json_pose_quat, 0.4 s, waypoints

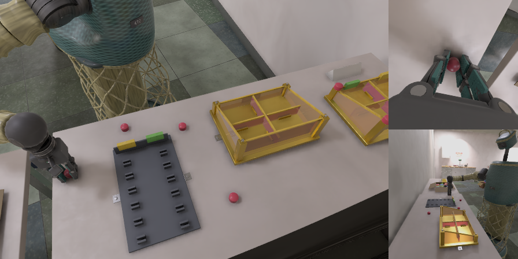R 413 -516 20, 1 0 -100, -49 -87 0, 25. Base. Camera 953 -491 736, -40 42 -82, 74 68 -1
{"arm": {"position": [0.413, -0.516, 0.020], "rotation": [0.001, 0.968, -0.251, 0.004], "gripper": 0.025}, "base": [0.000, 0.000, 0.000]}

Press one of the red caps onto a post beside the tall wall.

{"arm": {"position": [0.416, -0.512, 0.033], "rotation": [0.001, 0.969, -0.247, 0.004], "gripper": 0.000}}
